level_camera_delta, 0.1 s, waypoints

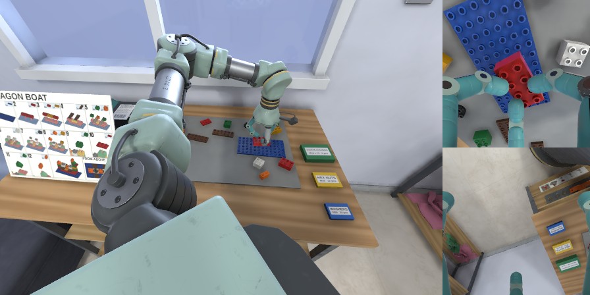R 423 229 -9, 0 100 0, -51 0 86, 142, tips 0 -82 147, 71 41 147, -71 41 147. L 154 473 504, -1 100 -1, 5 0 -100, 22, tips 0 23 133, 15 -9 132, -15 -9 133. Base. Head 59 46. Camera 543, 0 72 69, 100 0 0

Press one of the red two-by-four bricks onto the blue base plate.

R499500500500500500500 L541518512501521499485t500495497i494504496m507505495 B500500500 E499500
